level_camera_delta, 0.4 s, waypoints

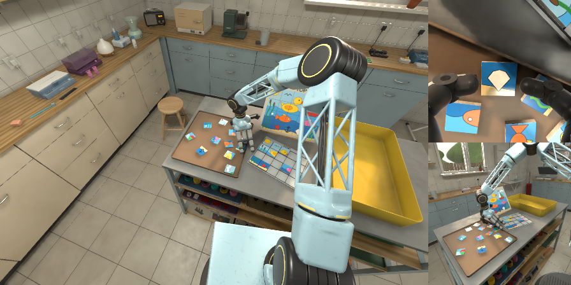R 186 813 703, 24 97 -4, 2 -4 -100, 49, tips 0 -37 159, 30 122 160, 0 35 161, -30 123 159. Base. Camera 844, 0 78 63, 100 0 0

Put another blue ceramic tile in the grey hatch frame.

R500515501500500500493t500505499i500503497m500495499r500502498
